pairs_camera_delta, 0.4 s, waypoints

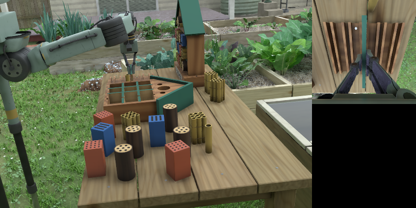R -122 -166 1604, 7 93 37, -99 10 -7, 8. Base. Camera 505, -7 -93 -37

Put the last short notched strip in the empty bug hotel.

position x=-3 y=-52 z=-33 rotation rx=+0.3 ry=+2.6 rz=+1.0 grip=-8
